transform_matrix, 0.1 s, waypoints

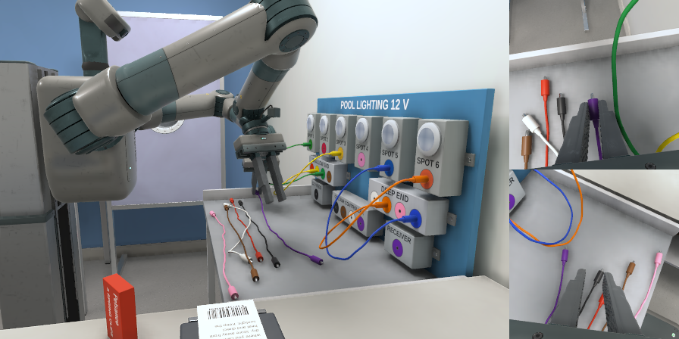R 485 -172 164, 16 -47 -87, -95 -32 0, 26. L 545 310 62, 1 50 -86, 100 -2 0, 14. Base. Camera 259 -982 388, 21 96 -18, 98 -21 0
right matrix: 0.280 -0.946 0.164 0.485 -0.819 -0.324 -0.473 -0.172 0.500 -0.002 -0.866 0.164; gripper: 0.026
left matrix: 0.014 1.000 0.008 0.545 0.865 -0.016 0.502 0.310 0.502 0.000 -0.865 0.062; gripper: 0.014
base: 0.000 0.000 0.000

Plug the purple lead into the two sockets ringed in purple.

right matrix: 0.286 -0.944 0.168 0.500 -0.817 -0.331 -0.471 -0.176 0.500 -0.003 -0.866 0.171
left matrix: 0.015 1.000 0.007 0.529 0.864 -0.016 0.503 0.313 0.503 -0.001 -0.864 0.070; gripper: 0.000
